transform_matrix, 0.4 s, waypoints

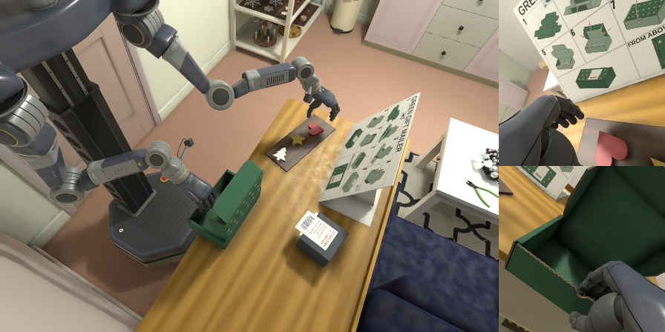R 412 -22 45, 10 0 -99, 99 0 10, 17, tips 15 31 124, 21 63 125, 4 62 126, -13 61 122, -28 64 109. L 621 500 88, 0 1 -100, -92 -39 0, 76, tips 15 -1 124, 21 -92 125, 4 -92 125, -13 -93 121, -27 -93 108. Base. Camera 721 -342 933, -23 49 -84, 88 48 3
right matrix: -0.002 0.995 0.102 0.412 1.000 0.002 -0.001 -0.022 -0.002 0.102 -0.995 0.045; gripper: 0.017; thumb: 0.015 0.031 0.124; index: 0.021 0.063 0.125; middle: 0.004 0.062 0.126; ring: -0.013 0.061 0.122; little: -0.028 0.064 0.109
left matrix: 0.385 -0.923 0.001 0.621 -0.923 -0.385 0.005 0.500 -0.005 -0.003 -1.000 0.088; gripper: 0.076; thumb: 0.015 -0.001 0.124; index: 0.021 -0.092 0.125; middle: 0.004 -0.092 0.125; ring: -0.013 -0.093 0.121; little: -0.027 -0.093 0.108
base: 0.000 0.000 0.000

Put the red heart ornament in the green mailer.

right matrix: -0.002 0.995 0.102 0.412 1.000 0.002 -0.001 -0.022 -0.001 0.102 -0.995 0.045; gripper: 0.004; thumb: 0.015 0.036 0.124; index: 0.021 0.056 0.125; middle: 0.004 0.053 0.126; ring: -0.013 0.052 0.122; little: -0.028 0.056 0.109
left matrix: 0.386 -0.923 0.002 0.622 -0.923 -0.386 0.005 0.491 -0.004 -0.004 -1.000 0.040; gripper: 0.075; index: 0.021 -0.091 0.125; ring: -0.013 -0.092 0.122; little: -0.027 -0.094 0.108
